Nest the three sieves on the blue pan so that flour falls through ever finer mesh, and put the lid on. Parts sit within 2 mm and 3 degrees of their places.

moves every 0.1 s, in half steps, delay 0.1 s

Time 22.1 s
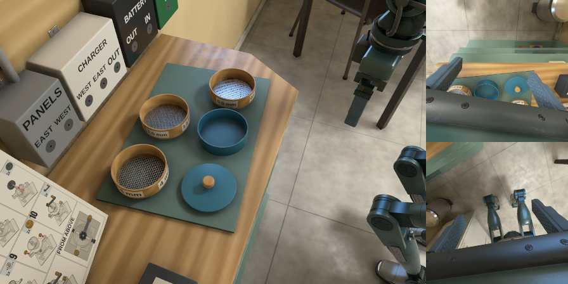C553 R616613445501600500557499582110e687572465 L564617360499600500443500418110e620580312

hold
B504502498
B515505491
B529510483
B542515475
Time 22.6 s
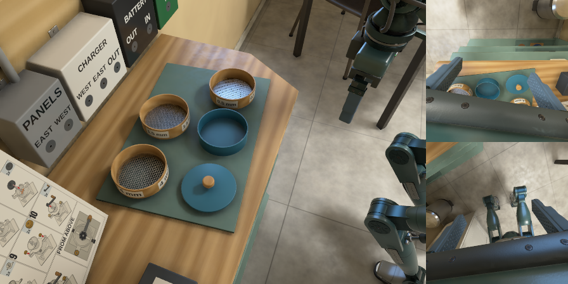C553 R614613447500600501559499581110e686572465 L560617363499600500441499419110e617580313

B551519470
B556520468
B556520468
B552518470
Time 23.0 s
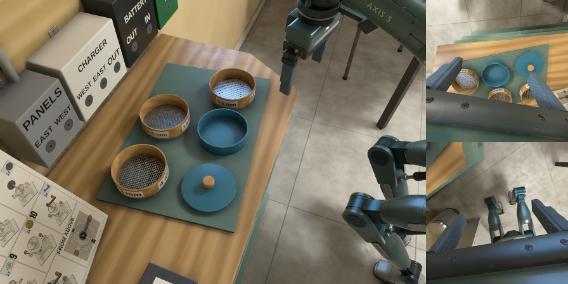C553 R596613462501600500566499575110e672572472 L536617382499600500434500425110e591580327

B544515474
B531511481
B516506490
hold
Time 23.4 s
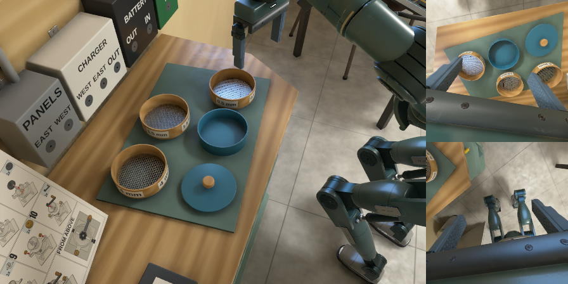C553 R584613474501600500571499571110e659572480 L518617400500600500429500429110e567580341

hold
hold
hold
hold
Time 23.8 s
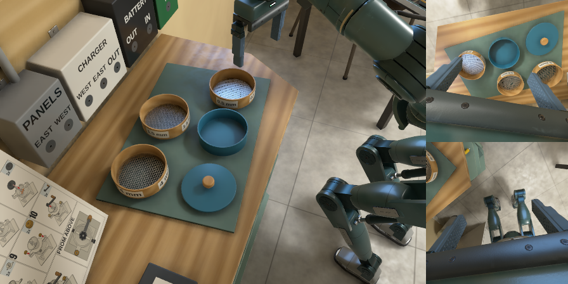C553 R585613474501600500571499571110e658572481 L519617399499600500429499429110e566580342

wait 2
B504499504
B516498513
B529496523
B534496526
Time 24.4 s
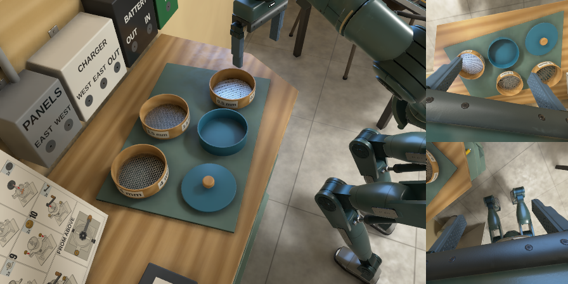C553 R583613474501600501570499572110e656572483 L518617399499600500430499428110e565580343

B525497520
hold
hold
hold
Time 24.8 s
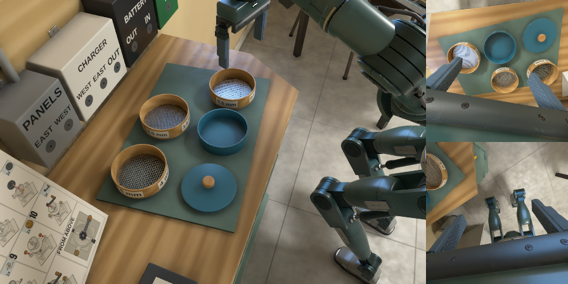C553 R571613479501600500565499576110e644572491 L511617399500600500435500424110e562580345

hold
hold
hold
L502506504500506500460
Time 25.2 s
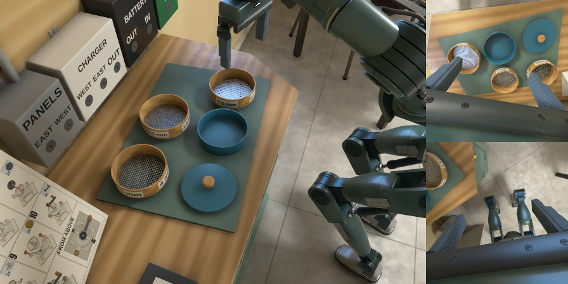C553 R572613478501600500566499575110e645572490 L511617399499600500434500425110e562580345

L502514508500514498460
L500522512500522498460
L503528516500526500460
L505534518500532500460
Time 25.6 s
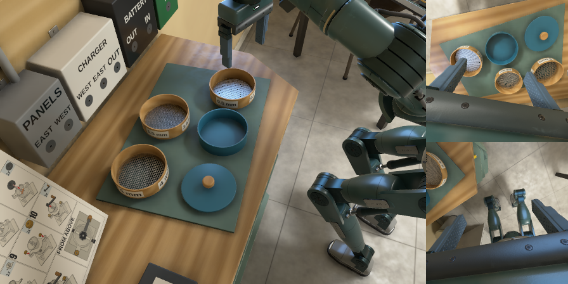C553 R572613478501600500566499575110e645572490 L512620400500600500428500431091e561581345

L505538520500536500460
L503540522500538500460
L503538522502536500466
L505538522502536500500
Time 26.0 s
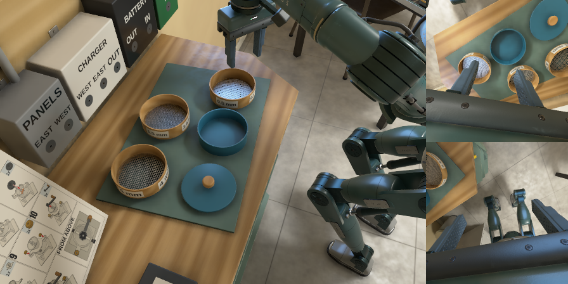C553 R572613478501600500566499575110e645572490 L513628405500600500413500451055e558583345

L503540522500538500500
L503540522500538500500
L503538522500536500500
L505540520500536500500
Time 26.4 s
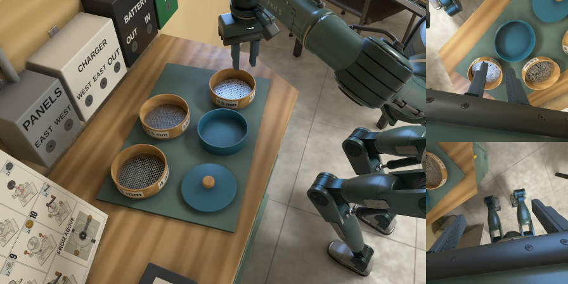C553 R572613478501600500566499575110e645572490 L513636409500600500403500477030e554587346

L505540520500536500500
L505538522500536500500
L503538522500538500500
L503540522502538500500
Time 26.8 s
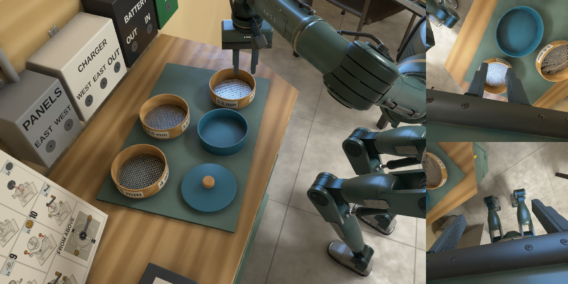C553 R572613478501600500566499575110e645572490 L514644414500600500400500504030e551589348

L503540520502536500500
L505540520500536502500
L505538522500536502500
L503540522500538500500
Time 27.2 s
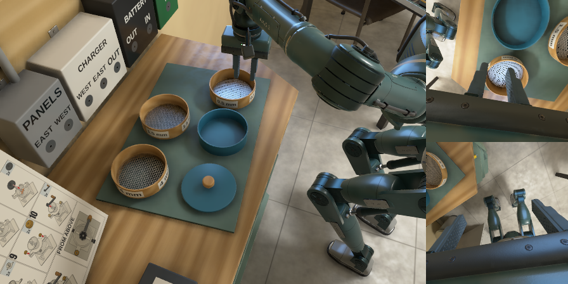C553 R572613478501600500566499575110e645572490 L515653418500600500405500531030e548592350

L503542522500538500500
L505540522500536500500
L505540522500536500500
L503542522500536500500
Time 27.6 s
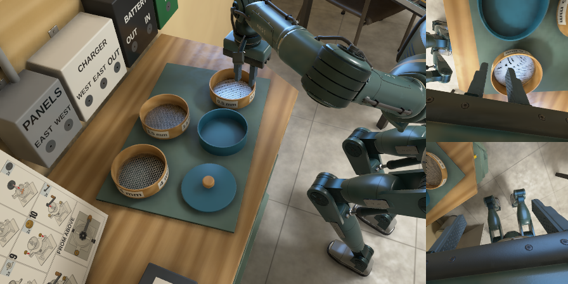C553 R572613478501600500566499575110e645572490 L516662423500600500417500556030e545594354

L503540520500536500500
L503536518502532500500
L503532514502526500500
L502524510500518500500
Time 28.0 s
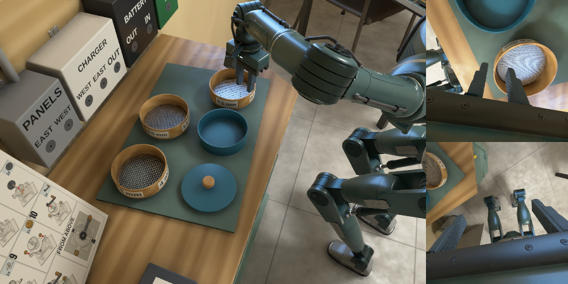C553 R572613478501600500566499575110e645572490 L517670427500600500434500575030e541597358

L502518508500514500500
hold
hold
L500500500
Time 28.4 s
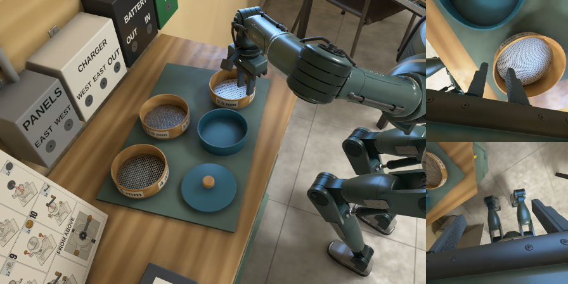C553 R572613478501600500566499575110e645572490 L517674429500600500443500582030e540598359

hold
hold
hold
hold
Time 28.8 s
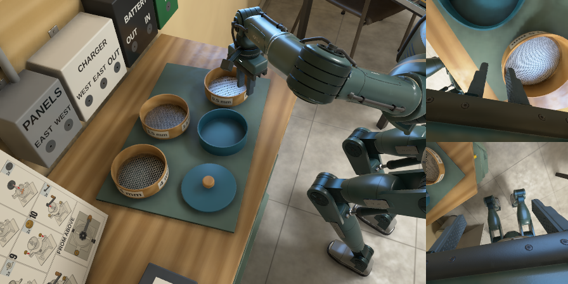C553 R572613478501600500566499575110e645572490 L517674429500600500442500582030e540599359

L498500500
L486506508500504500500
L471512517500510500500
L453514528500516500500
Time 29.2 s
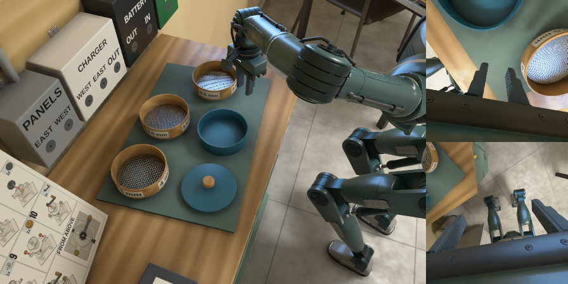C553 R572613478501600500566499575110e645572490 L516675429500600500443500582030e540599360

L441512534500520500500
L447512532500520500500
L461518523500514500500
L478532513500508502500
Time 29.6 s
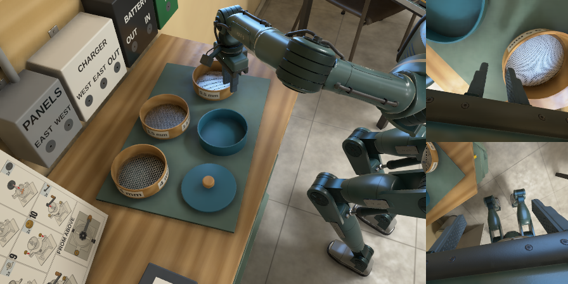C553 R572613478501600500566499575110e645572490 L506678436500600500454500589030e537602370

L492548504500502502470
L498542500
L500528500
L500512500
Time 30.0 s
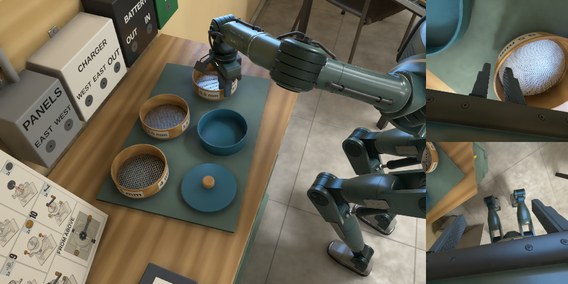C553 R572613478501600500566499575110e645572490 L503686437500600500457500590018e535606373

hold
hold
hold
hold
L500488498
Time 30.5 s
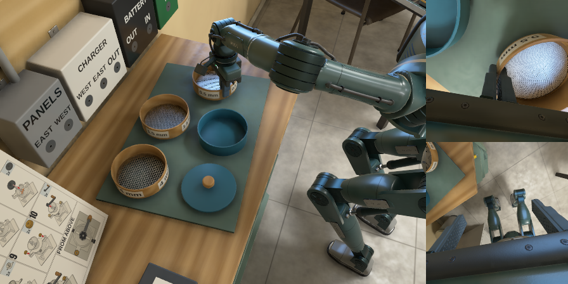C553 R572613478501600500566499575110e645572490 L503687437500600500457500590004e534606373

L502472494
L505458480500496500500
L509452460500490500500
L512452436500486500500
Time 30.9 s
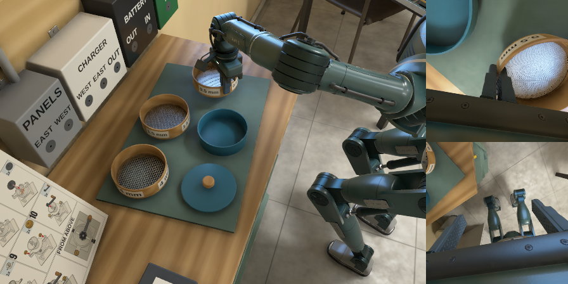C553 R572613478501600500566499575110e645572490 L504681434500600500455500590004e535604371

L515456421500484500500
L517464413500482498500
L517472411500482498500
L517478407500482500500
